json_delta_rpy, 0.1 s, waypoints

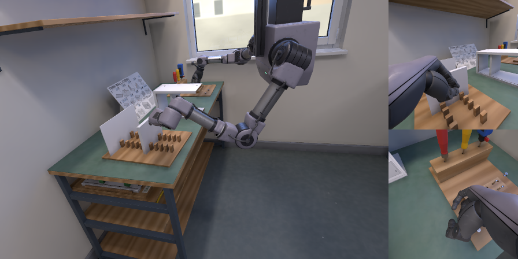R 448 -695 901, 22 56 -80, 38 -81 -45, 13, tips 16 27 108, 23 66 110, 5 44 74, -11 40 66, -27 38 60. L 583 98 977, -2 -66 -75, -76 50 -42, 0, tips 14 -39 123, 20 -48 125, 5 -50 124, -11 -51 122, -37 -88 109. Base. Camera 383 1040 1417, 5 -88 -47, -99 0 -11

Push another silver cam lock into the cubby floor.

{"right": {"position": {"x": -30.9, "y": -33.3, "z": -24.9}, "rotation": {"roll": -6.4, "pitch": 7.4, "yaw": -10.0}, "thumb": {"thumb_x": -0.1, "thumb_y": -0.1, "thumb_z": 0.0}, "index": {"index_x": 0.1, "index_y": -0.4, "index_z": -0.3}, "middle": {"middle_x": 0.0, "middle_y": 0.0, "middle_z": -0.6}, "ring": {"ring_x": 0.0, "ring_y": 0.0, "ring_z": -0.7}, "little": {"little_x": 0.0, "little_y": 0.1, "little_z": 0.4}}, "left": {"position": {"x": -0.2, "y": 0.0, "z": 0.3}, "rotation": {"roll": 0.4, "pitch": -0.6, "yaw": 0.3}, "thumb": {"thumb_x": 1.3, "thumb_y": -3.0, "thumb_z": -0.7}, "index": {"index_x": 0.0, "index_y": -1.8, "index_z": -0.1}, "middle": {"middle_x": 0.0, "middle_y": 1.0, "middle_z": 0.1}, "ring": {"ring_x": -0.4, "ring_y": 0.1, "ring_z": 0.0}, "little": {"little_x": -0.3, "little_y": -0.3, "little_z": -0.1}}, "base": {"forward": 0.0, "left": 0.1, "turn_left": 0.0}}
